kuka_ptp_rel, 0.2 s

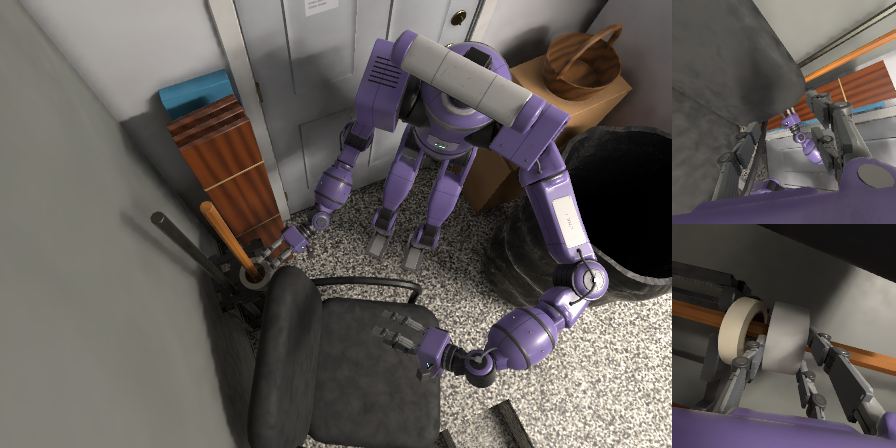R joints 6 12 5 79 70 25 40, 499 -424 700, 88 -44 -17, 15 -7 99, 49. L joints 71 58 -50 82 -47 60 -6, 616 40 1024, -5 -89 -45, -34 -41 84, 72. Torso joints 480. Camera 795 -34 2164, -34 -14 -93, -38 93 0

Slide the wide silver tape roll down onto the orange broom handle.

R: PTP_REL {A1 -0.18, A2 0.28, A3 0.01, A4 0.27, A5 0.19, A6 -0.68, A7 -0.03}
R: GRIP(60.6)
